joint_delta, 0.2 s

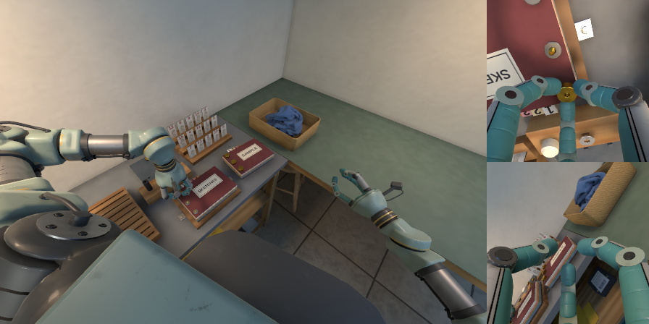R joints 31 38 -52 93 -28 12 -117, 587 -79 141, 64 77 -2, 6 -8 -99, 26, tips 0 -21 146, 18 10 146, -18 11 146. L joints 37 82 -60 126 -136 90 -166, 308 412 70, -1 1 -100, -100 7 1, 16, tips 0 15 146, 15 -8 146, -14 -9 146. Torso joints 374. Base. Head 28 48. Camera 94 38 646, 59 31 -75, 46 -89 0

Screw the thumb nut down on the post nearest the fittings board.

R500500500500500500500501t500499499i500500500m500500500 L503500502502500506499485t500487494i484510491m517508490 B500500500 E500500
